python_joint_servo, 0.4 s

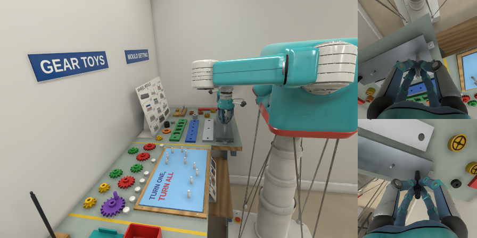R joints 16 66 -22 137 69 -102 170, 291 -336 107, 0 0 -100, -39 -92 0, 11, tips 0 -12 122, 13 0 123, 0 12 123, -12 0 123. L joints 91 6 -87 98 -95 76 -136, 275 -88 108, 0 -1 -100, -41 91 -1, 7, tips 0 11 123, 9 0 123, 0 -10 123, -11 0 124. Torso joints 475. Base. Camera 275 783 477, 26 -89 -37, -97 -25 -7
right.servo_j([0.279, 1.148, -0.382, 2.389, 1.212, -1.788, 2.961])
right.gripper.move(0.011)
right.move_thumb(0.000, -0.012, 0.122)
right.move_index(0.013, 0.000, 0.123)
right.move_middle(0.000, 0.012, 0.123)
right.move_ring(-0.012, 0.000, 0.123)
left.servo_j([1.596, 0.100, -1.513, 1.704, -1.655, 1.332, -2.372])
left.gripper.move(0.007)
left.move_thumb(0.000, 0.011, 0.123)
left.move_index(0.009, 0.000, 0.123)
left.move_middle(0.000, -0.010, 0.123)
left.move_ring(-0.011, 0.000, 0.124)
torso.move(0.475)
base.move(0.000, 0.000, 0.000)

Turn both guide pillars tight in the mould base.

right.servo_j([0.298, 1.187, -0.422, 2.389, 1.223, -1.742, 2.627])
right.gripper.move(0.022)
right.move_thumb(0.000, -0.018, 0.123)
right.move_index(0.019, 0.000, 0.123)
right.move_middle(0.000, 0.019, 0.123)
right.move_ring(-0.019, 0.000, 0.123)
left.servo_j([1.581, 0.098, -1.502, 1.703, -1.669, 1.349, -2.027])
left.gripper.move(0.019)
left.move_thumb(0.000, 0.017, 0.123)
left.move_index(0.017, 0.000, 0.123)
left.move_middle(0.000, -0.016, 0.122)
left.move_ring(-0.017, 0.000, 0.123)
